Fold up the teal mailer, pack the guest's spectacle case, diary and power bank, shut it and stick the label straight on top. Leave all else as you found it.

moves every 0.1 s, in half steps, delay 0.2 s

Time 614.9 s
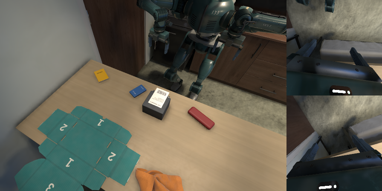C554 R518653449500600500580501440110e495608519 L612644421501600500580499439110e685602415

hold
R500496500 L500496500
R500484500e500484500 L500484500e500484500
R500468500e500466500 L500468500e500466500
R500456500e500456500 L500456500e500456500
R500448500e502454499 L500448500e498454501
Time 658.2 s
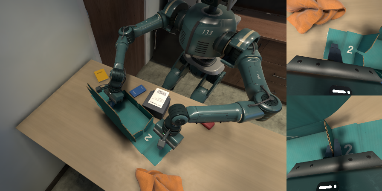C554 R447682356471591472431500573003e470625446 L517670291478595477431501572000e602615314

L513554479
L501520490
hold
L496504499
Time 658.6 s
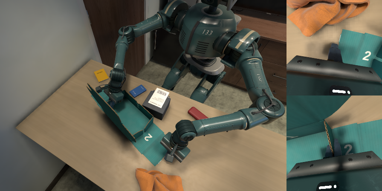C554 R447682356471591472431500573003e470625446 L521681286478595477431501572000e605619314

hold
hold
L496504499
L493506499
L493506496
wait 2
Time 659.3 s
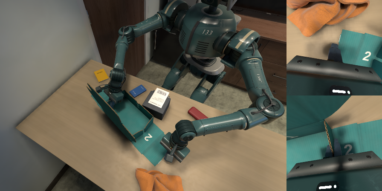C554 R447682356471591472431500573003e470625446 L521681286478595477431502572000e604619314

L497508500
L499520499
L499532496
L490524504
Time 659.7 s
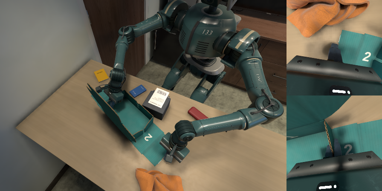C554 R447682356471591472431500573003e470625446 L520682286478595477431501572000e605620314

L482514515
L480514517501502499500
L484512513
L490508507504502501500
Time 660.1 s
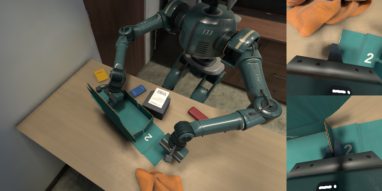C554 R447682356471591472431500573003e470626445 L520684287479595476431503572000e603620314

L490502507507502504500
L489492508516502510500
L487482510524502516500
L483474514532502519500
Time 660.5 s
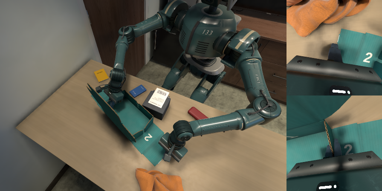C554 R447682356471591472431500573003e470626446 L520684287477595479431500572000e604620314

L479470518538504519500
L473470524541506516500
L467478530541508513500
L457502539540510514500
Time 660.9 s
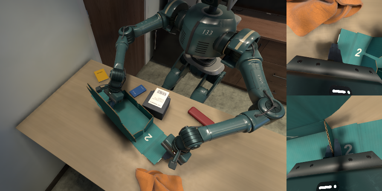C554 R447682356471591472431500573003e470626446 L518677288466594501433475570000e606621314

L450528546541510516500
L457538539532506516500
L462540538523502517512
L464542535517502511500
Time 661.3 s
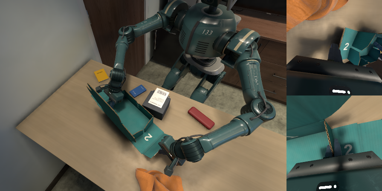C554 R447682356471591472431500573003e470626445 L512677295457585529441449562000e600626315

L466534537514504509526
L462516541515504513500
L472484523517500517522
L476468518521500521500
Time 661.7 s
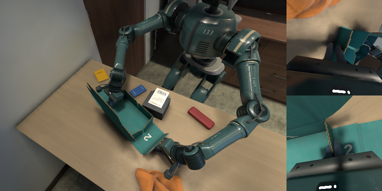C554 R447682357470591473432500573003e470625446 L507680300449577539447436556022e599631317

L470470527523500520520
L466474531517498517500
L465478532510494516514
L457480539501488513500e517500497
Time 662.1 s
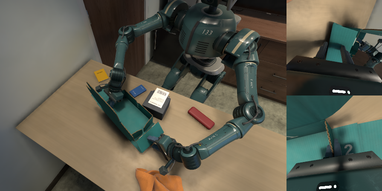C554 R447682357471591472432500573002e469626446 L502673305438562549457422545052e599634317

L443476556494486508494
L433480572479486496500
L433494575463488483490
L442504569458494474500
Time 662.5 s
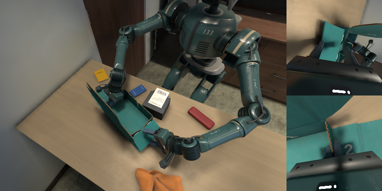C554 R447682357470592474433499574003e469625446 L497667310431562537456423546062e604629315

L457526551458498466490
L482524507456494467500
L496524496460494472490
L500530492463496477500
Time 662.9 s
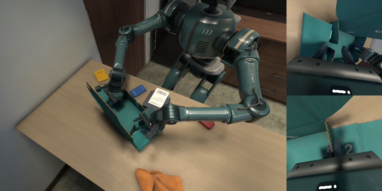C554 R446682357470592474433499574002e469625446 L487668321447584509439455566046e590617317

L501534490466498480493
L503540489470498482500
L501544490473498484500
L501542490480498489500
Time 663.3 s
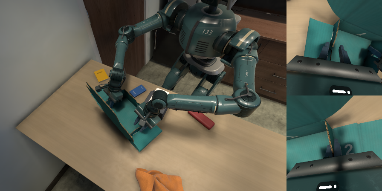C554 R446682357470592474433499574002e470625446 L488673320462591483432485572030e582614319

L503538492490500493470
L506528489497500494500
L507516487500500497500
L504510487
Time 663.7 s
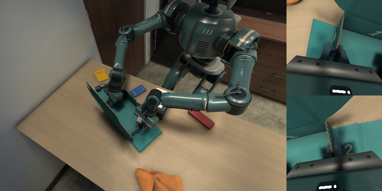C554 R446682357470592474433499574002e469625446 L490681319469590471431500573017e578615321

hold
L503518489
L503526489
L503536489
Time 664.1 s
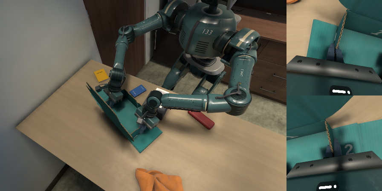C554 R447682357470592474433499574002e470625446 L490681319468590471432500573003e579615321

L503544489501498499510
L503546489501498499505
hold
hold
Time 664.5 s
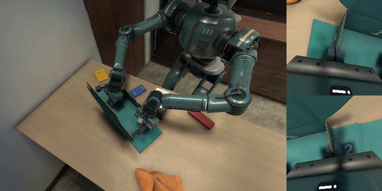C554 R447682357470592474433499574002e470625445 L490682319468590471432499573008e579616321

hold
hold
hold
L499518493499500501512
L496494499499500501506
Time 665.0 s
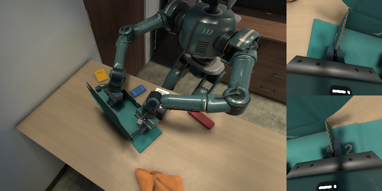C554 R447682357470592473433499574002e470625445 L490682319470591471431500573006e578616321

Re504522501 L497454497e506468497
L499410496499502501488
L509398489
L520406477503500500500
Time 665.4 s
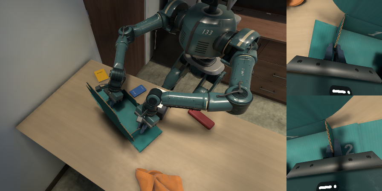C554 R447682357471592473432501574002e469626446 L490672319470591471432500573005e579610320

L537428449514500500500
L554458418524502499500
L558478417531504500500
L556514423531504500500
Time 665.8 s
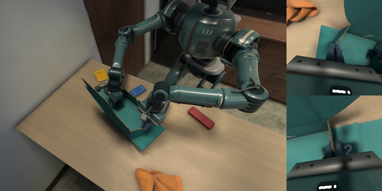C554 R448682355475592469431506572003e469626447 L499657309470594481432494573000e589605317

L533522451518502502500
L507514482
hold
hold
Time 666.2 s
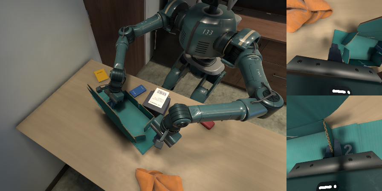C554 R448682355472592471431502572003e470626445 L507659299469595495434483573000e597609315

hold
R497504497500500500500 L496504499
hold
R497506497
hold
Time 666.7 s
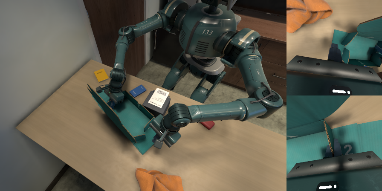C554 R448681355473592472430501572003e470625445 L506659298470595495434483573000e597609315

hold
R499528504499502501500 L527516470510500507500
R497548508499504504500 L551528444520502511500
R497552508 L540524455516500510500
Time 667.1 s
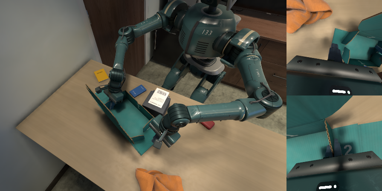C554 R448682355473592472431501572002e470625445 L507659298469595496434482573000e599610314

L509512486
hold
hold
R497552508
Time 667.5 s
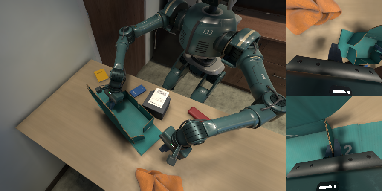C554 R448682355472592472431501572002e470626445 L514662291463593504435472571000e604612314

hold
L496504496
hold
hold
hold
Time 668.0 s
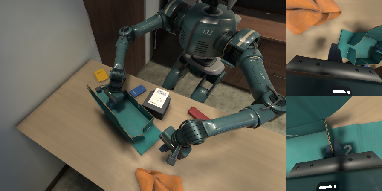C554 R448682355472592472431501572002e470626445 L514662291463593503435472571000e604612314

L489506508507460493540
L483510517516418487500
L479512521517402486500
L480512520517402486500
L482512521517402486500
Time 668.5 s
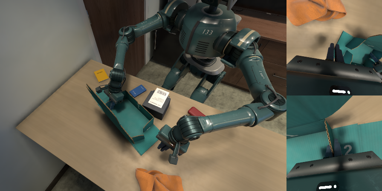C554 R448682355472592472431501572002e470626445 L512663294469595497412472538014e600611314

L483514523517400486500
L482514524518400487500e446490514
L480518525517408489500e449492517
L470532535510442493500
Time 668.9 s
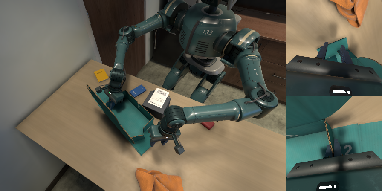C554 R448682355472592472431501572002e470625445 L509665299484598491408481465040e590609317

L457544545
L453534546
L457520542
L460508539
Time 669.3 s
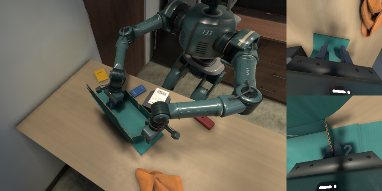C554 R448682355472592472431501572002e470626445 L502671308491599492426488434040e580611320

L462506538501500499500
L464504535
L467504532
L479504518
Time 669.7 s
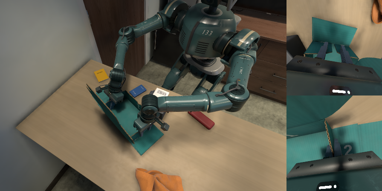C554 R448682355472592472431501572002e470626445 L494672317491599492426488434040e572611324

hold
hold
hold
hold
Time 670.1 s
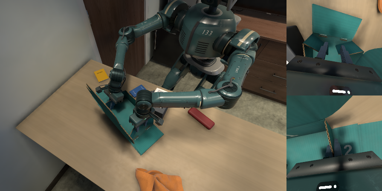C554 R448682355472592472431501572002e470626445 L491672320491599492426488434040e570611326

L517508477493544499514
L537512461486586497528
L544520454480600497500
L540526458479602496527
L531530458477604494500
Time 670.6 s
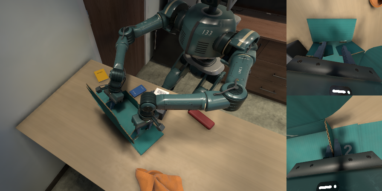C554 R448682355472592472431501572002e470626445 L497673315488599489406485471060e579612321

L519530456477604491523
L500528463476600484500e504500499
R497552508500504500500 L486532477475592480500
L472516503484558487500
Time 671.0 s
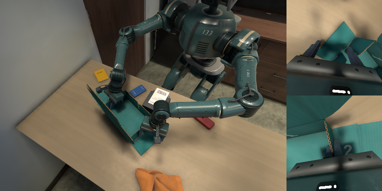C554 R448682355471592472431501572002e470626445 L503678306482597484413491548095e586613318

L476516524
L487526524499504496500
L500534508
L517532489
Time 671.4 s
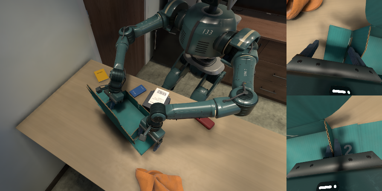C554 R448682355472592472431501572002e470626445 L498680307482597482434502575096e581613320

L526524477
L521518485
hold
L506508500
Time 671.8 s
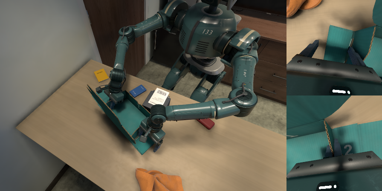C554 R448682355472592472431501572003e470626445 L501682304482597482433501574097e584614319

L506498500
L503490500
R494552508 L499482501
L501476501
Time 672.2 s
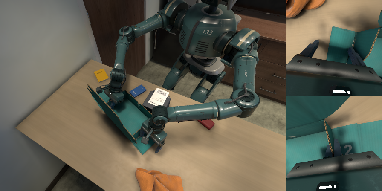C554 R448682355472592472430501572003e470626445 L502682304483597481433503574097e584614318

L500476500
L499486499
hold
hold
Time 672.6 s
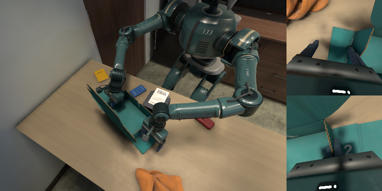C554 R448682355472592471430501572003e470626445 L502677304483597481434503575096e585611318

hold
L499464504499500501460
L499426516497498503460
L477434540494498511460
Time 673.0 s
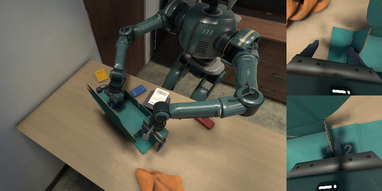C554 R448682355472592472430501572003e470626445 L503673305482596480434503575091e586610318

L455474556490496518460
L445522546491496514460
L448560524496498507464e459518515
L459588498499500504500
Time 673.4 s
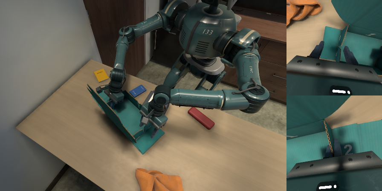C554 R448682355472592472430501572003e470626445 L495665314473593474432501573055e584607319

L470592484500500503476
L482572484
L489542489
L494520494
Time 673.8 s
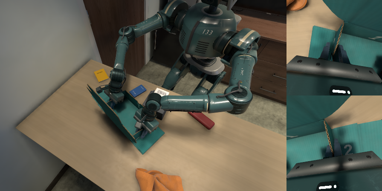C554 R448682355472592472431501572003e470626445 L489682313471592473432500573022e577614321

L496518496501500499488
hold
hold
hold
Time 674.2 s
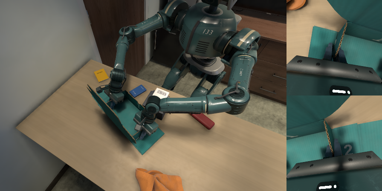C554 R448682355472592472431501572003e470626445 L490682312472592472431501573012e577615322

L492518503503502500488
hold
L496518499
hold
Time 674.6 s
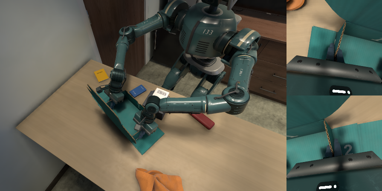C554 R448682355472592472431501572003e470626445 L488682314471592473432500574003e577615322

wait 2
L500520494
L501532496
R496548507500504500527 L503544497
R500530503 L504546496
R507508499 L506546497
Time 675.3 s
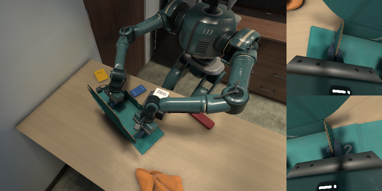C554 R448682355472592472431501572003e470626445 L488682314470591473432500574003e577615322

R506490500500502503500
R506468500
R504432504
R507412510500500500484
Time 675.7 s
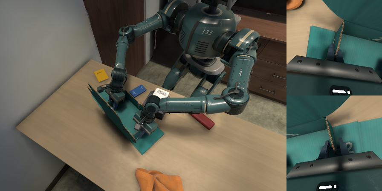C554 R450678356471592473432500573030e469624445 L488683314470591473432500574003e577615321

R494414525503500497500
R477434542506500494500
R452470559510500493500
R433504569511500492486
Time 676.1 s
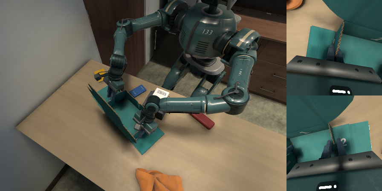C554 R449660362472592474432500573014e466615451 L489683314470591472432500574003e577615322

R428530572
R429544570503500497500
R430550566
R435556562
